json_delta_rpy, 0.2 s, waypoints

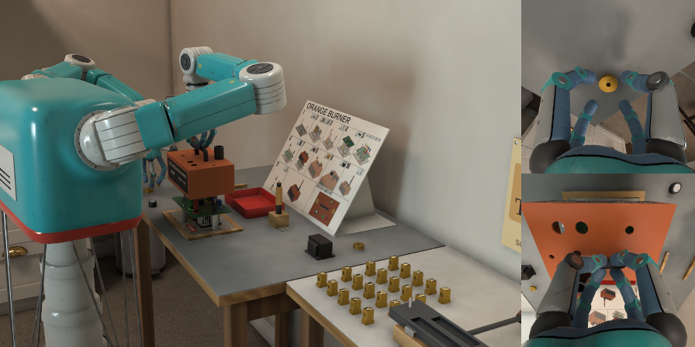R 360 -32 212, 0 0 -100, 82 57 0, 10, tips 0 -11 122, 13 0 122, 0 12 122, -13 0 122. L 349 260 34, 0 0 -100, -17 -99 0, 45, tips 0 29 123, 29 0 123, 0 -30 123, -29 0 123. Base. Camera -454 -1443 638, 56 78 -30, 81 -58 0

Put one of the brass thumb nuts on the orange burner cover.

{"right": {"position": {"x": 0.3, "y": 0.6, "z": 0.8}, "rotation": {"roll": 0.0, "pitch": 0.0, "yaw": -0.2}, "grip": 0.00, "thumb": {"thumb_x": 0.0, "thumb_y": 19.9, "thumb_z": -12.4}, "index": {"index_x": -34.0, "index_y": 2.0, "index_z": -29.5}, "middle": {"middle_x": 0.0, "middle_y": -33.9, "middle_z": -27.6}, "ring": {"ring_x": 34.0, "ring_y": 2.0, "ring_z": -32.0}}, "left": {"position": {"x": -0.6, "y": -0.3, "z": 0.7}, "thumb": {"thumb_x": 0.0, "thumb_y": -0.4, "thumb_z": -0.3}, "index": {"index_x": -0.4, "index_y": 0.0, "index_z": -0.1}, "middle": {"middle_x": 0.0, "middle_y": 0.1, "middle_z": 0.1}, "ring": {"ring_x": -0.8, "ring_y": 0.0, "ring_z": 0.1}}, "base": {"forward": -0.2, "left": 0.0, "turn_left": 0.0}}
